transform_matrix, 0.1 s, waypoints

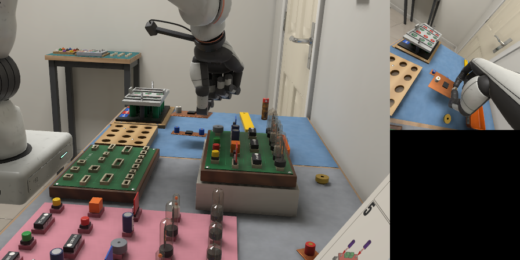R 559 76 76, 1 -1 -100, 18 98 0, 0, tips 24 51 154, 26 80 157, 9 62 92, -14 58 82, -31 59 74. Base. Camera 609 -862 338, -8 95 -31, 100 9 4
matrix: -0.984 0.179 0.010 0.559 0.179 0.984 -0.005 0.076 -0.011 -0.003 -1.000 0.076; gripper: 0.000; thumb: 0.024 0.051 0.154; index: 0.026 0.080 0.157; middle: 0.009 0.062 0.092; ring: -0.014 0.058 0.082; little: -0.031 0.059 0.074
base: 0.000 0.000 0.000

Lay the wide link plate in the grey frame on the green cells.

matrix: -0.978 0.207 -0.001 0.540 0.207 0.978 -0.005 0.107 0.000 -0.005 -1.000 0.115; thumb: 0.027 0.068 0.146; index: 0.029 0.064 0.147; middle: 0.009 0.063 0.090; ring: -0.014 0.059 0.081; little: -0.030 0.059 0.073
